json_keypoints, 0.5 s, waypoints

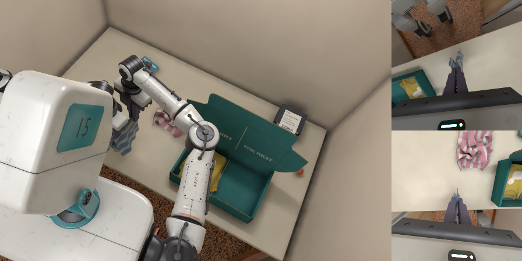R 477 73 193, -6 2 -100, -32 -95 0, 9. L 388 102 193, 6 -2 -100, 32 95 0, 3. Base. Camera -27 -229 1179, 47 6 -88, 32 -94 11
{"right": {"points": [483.9, 70.1, 313.2, 481.3, 86.2, 193.4, 472.0, 58.9, 193.5]}, "left": {"points": [381.3, 104.2, 313.0, 392.0, 112.7, 193.2, 384.5, 90.9, 193.2]}, "base": [0.0, 0.0, 0.000]}

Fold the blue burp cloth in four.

{"right": {"points": [483.1, 77.9, 271.8, 478.5, 94.3, 152.4, 474.3, 70.4, 151.7]}, "left": {"points": [377.0, 95.9, 271.6, 386.2, 108.9, 152.2, 382.5, 87.7, 151.5]}, "base": [0.0, 0.1, 0.000]}
